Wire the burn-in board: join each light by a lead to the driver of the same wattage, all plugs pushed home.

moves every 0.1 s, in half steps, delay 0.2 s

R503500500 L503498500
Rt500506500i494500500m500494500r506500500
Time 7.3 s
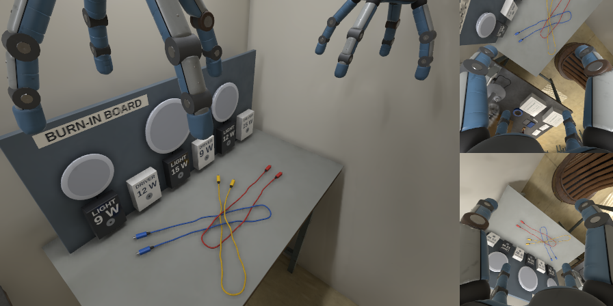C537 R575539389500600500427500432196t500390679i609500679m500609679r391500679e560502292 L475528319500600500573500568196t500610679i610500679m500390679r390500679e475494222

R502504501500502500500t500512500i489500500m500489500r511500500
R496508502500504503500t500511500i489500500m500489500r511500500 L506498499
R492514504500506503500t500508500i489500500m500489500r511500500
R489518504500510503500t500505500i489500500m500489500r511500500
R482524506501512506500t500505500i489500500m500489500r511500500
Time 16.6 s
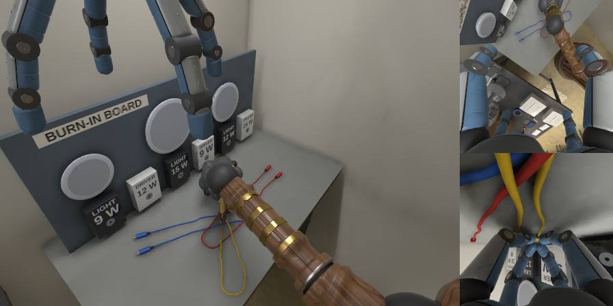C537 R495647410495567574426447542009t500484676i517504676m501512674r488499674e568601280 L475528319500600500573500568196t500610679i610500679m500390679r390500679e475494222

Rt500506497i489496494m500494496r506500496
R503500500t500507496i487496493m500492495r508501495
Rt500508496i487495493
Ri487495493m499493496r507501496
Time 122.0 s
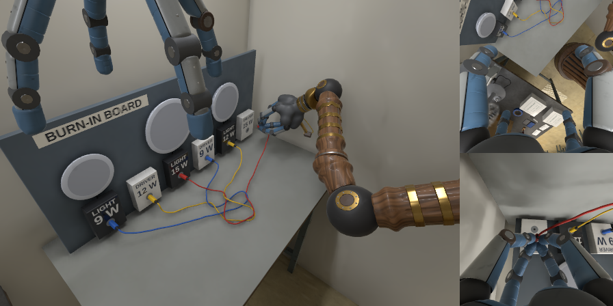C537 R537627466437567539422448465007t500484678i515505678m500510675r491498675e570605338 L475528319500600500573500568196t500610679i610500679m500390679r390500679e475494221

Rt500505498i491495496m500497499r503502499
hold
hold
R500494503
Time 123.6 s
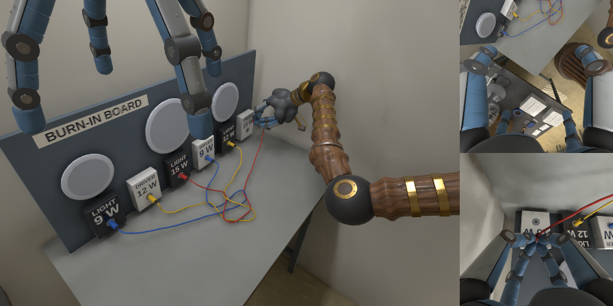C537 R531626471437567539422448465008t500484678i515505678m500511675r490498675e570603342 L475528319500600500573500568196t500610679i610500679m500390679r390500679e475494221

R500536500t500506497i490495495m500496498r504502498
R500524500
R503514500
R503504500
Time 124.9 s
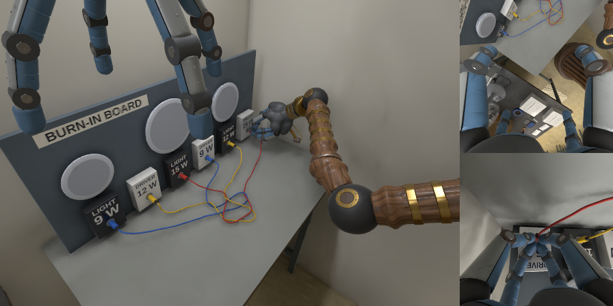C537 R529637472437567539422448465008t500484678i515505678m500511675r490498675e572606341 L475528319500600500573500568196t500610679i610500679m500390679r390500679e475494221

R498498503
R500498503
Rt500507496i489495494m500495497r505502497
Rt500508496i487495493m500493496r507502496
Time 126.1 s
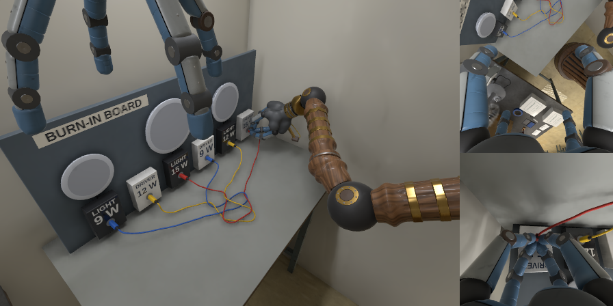C537 R528637473437567539422448465005t500485678i514505678m501509675r492498675e572606342 L475528319500600500573500568196t500610679i610500679m500390679r390500679e475494221

R498500503
R498500503
hold
hold
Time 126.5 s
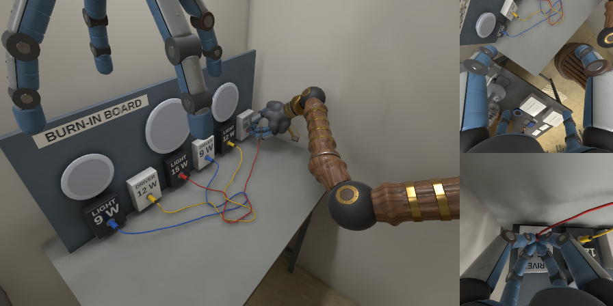C537 R528637473437567539422448465005t500485678i514505678m501509675r492498675e572606343 L475528319500600500573500568196t500610679i610500679m500390679r390500679e475494221

hold
R498500503e496492505
hold
hold
R496500502
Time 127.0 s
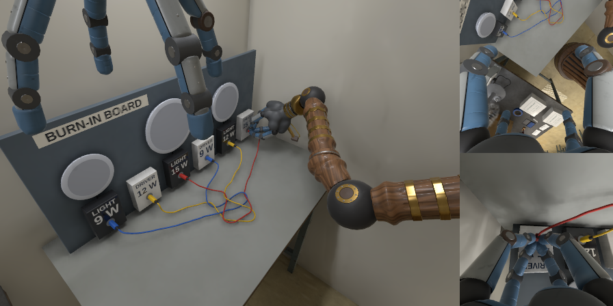C537 R528637473437567539422448465004t500485678i514505678m501509675r492498675e571605343 L475528319500600500573500568196t500610679i610500679m500390679r390500679e475494221

Rt500510494i484496490m500489493r511502493
R498498503t500503498i494499497m500496498r504501498
Rt500499500i501500500m500501500r499500500
Rt500499500i501500500m500501500r499500500
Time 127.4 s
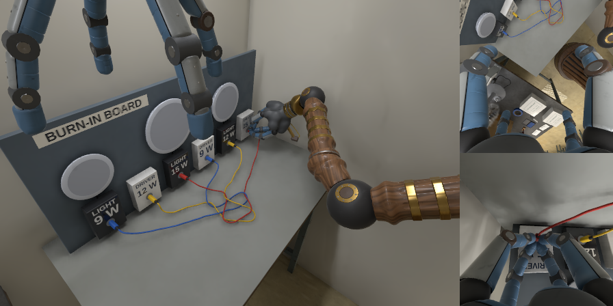C537 R528636473437567539422448465006t500484678i515505678m501509675r492497675e571605343 L475528319500600500573500568196t500610679i610500679m500390679r390500679e475494221

Rt500499500i502500500m500502500r497500500
Rt500494500i506498500m500509502r490501502
Rt500493500i506496500m499511502r489502502
Rm499510502r490502502
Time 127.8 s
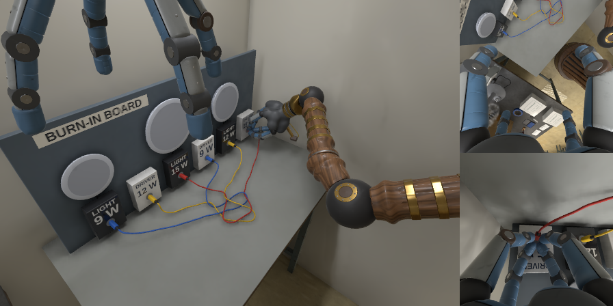C537 R527636474437567539422448465012t500481678i518505678m501513676r487497676e571604343 L475528319500600500573500568196t500610679i610500679m500390679r390500679e475494221

Rt500498500i503497500m500506502r493502502
Rr493502503
Ri501498500r493502503
R502498501r492502504
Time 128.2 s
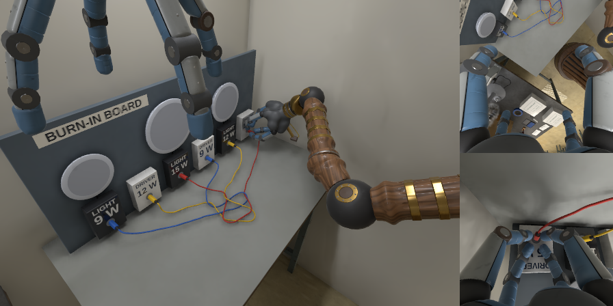C537 R527637474437567539422448465028t500476678i524501678m500523679r481499677e571605343 L475528319500600500573500568196t500610679i610500679m500390679r390500679e475494221

R502496501i501498501r491503504
R503496500r490503504
R504498498r489503504
R505498497r489503504
R509498495r490503504
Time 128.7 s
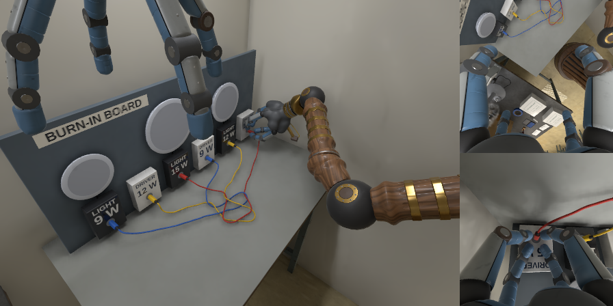C537 R528636473437567539422448465028t500476678i525500679m500523679r479499678e571605343 L475528319500600500573500568196t500610679i610500679m500390679r390500679e475494221

R512504494i499500499
R513512493
R512512492
R511508493i500501500r503499499
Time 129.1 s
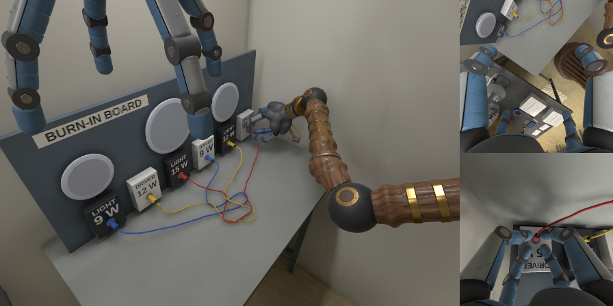C537 R530638472437567540422448465028t500476678i524499679m500523679r470502681e572607341 L475528319500600500573500568196t500610679i610500679m500390679r390500679e475494221

Rr506498498
hold
Rt500502500i498500500m500498500r506499498
Rt500508500i492500500m500495500r510499499
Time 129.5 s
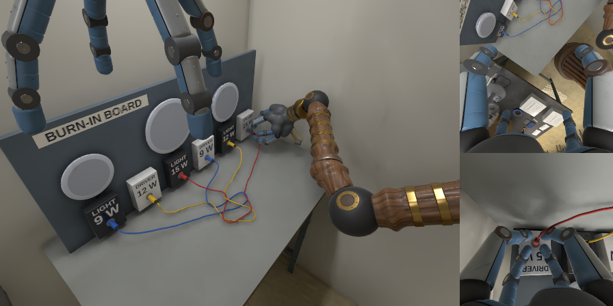C537 R531639471437567539422448465028t500476678i524500679m500523679r474501680e573608340 L475528319500600500573500568196t500610679i610500679m500390679r390500679e475494221

Rt500510500i490500500r506500499
Rt500504500i495500500m500495500r506500500
Rt500504500i495500500m500495500r505500500
Rt500501500i498500499m500499500r501500500
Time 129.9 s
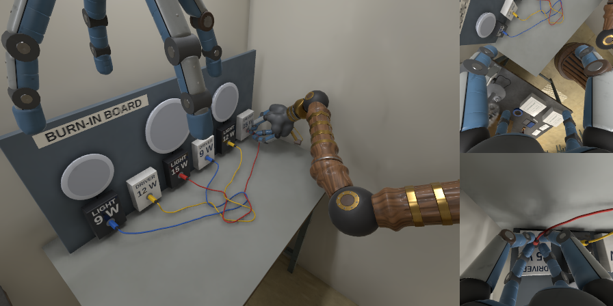C537 R531639471437567539422448465015t500484679i517500679m500519679r481500679e573608340 L475528319500600500573500568196t500610679i610500679m500390679r390500679e475494221

Rt500505498i491500496m500493496r507500496
Rt500508496i487500493m500490494r509500494
Rt500507497i489499495m500492496r508500496
Rt500506497i488499494m500494497r507500497
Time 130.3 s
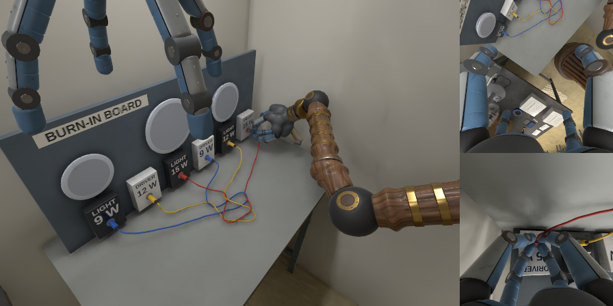C537 R531639471437567539422448465007t500486678i515501679m500513677r487500677e573608340 L475528319500600500573500568196t500610679i610500679m500390679r390500679e475494221

Rt500507496i487499493m500492496r508500496
R499498502t500508496i486499492m500491495r509500495
R498496503t500507496i487499493m500492496r508500495
R493496505t500508496i486499492m499491495r509500495
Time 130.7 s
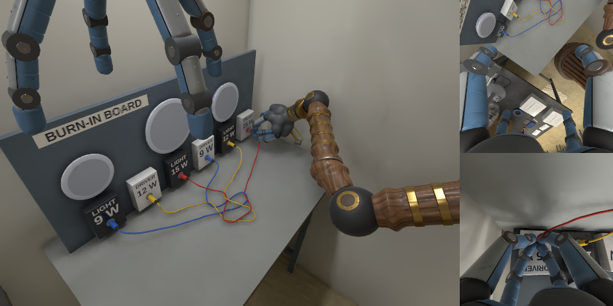C537 R531639471437567540422448465006t500487678i514501679m501512677r488500677e573608341 L475528319500600500573500568196t500610679i610500679m500390679r390500679e475494221

R492496507i485499492r509500495
R488496508t500509495i484499491m499490494r510500494
R486498512i485499492
R484500513t500509495m499492496r508501496e496486512
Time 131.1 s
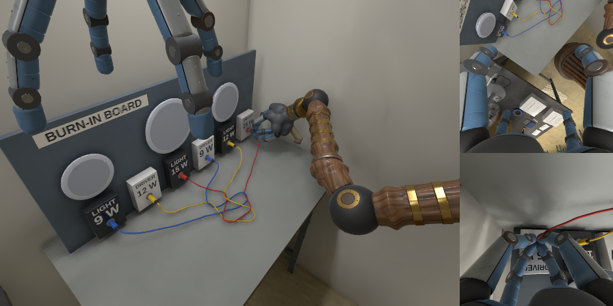C537 R530638472437567539422448465005t500487678i514501679m501511676r490499676e573607342 L475528319500600500573500568196t500610679i610500679m500390679r390500679e475494222

R483500512r507502496
hold
hold
R484502510
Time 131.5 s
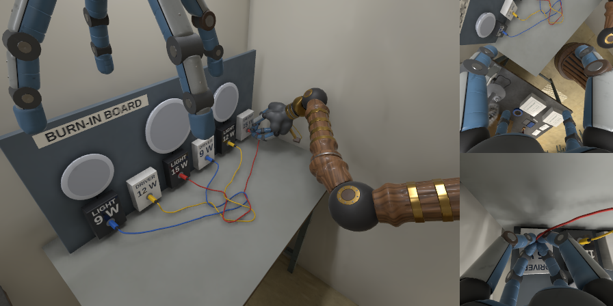C537 R530638472438568539422448466005t500486679i515500679m502510675r491498675e572605342 L475528319500600500573500568196t500610679i610500679m500390679r390500679e475494222

hold
R484504510
hold
R484504510
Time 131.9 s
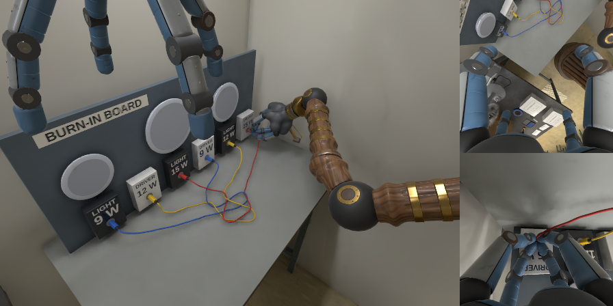C537 R530638473438568539422448466005t500485679i515499679m503510675r491498675e572605343 L475528319500600500573500568196t500610679i610500679m500390679r390500679e475494222

R484504508
hold
R483504509
hold
hold
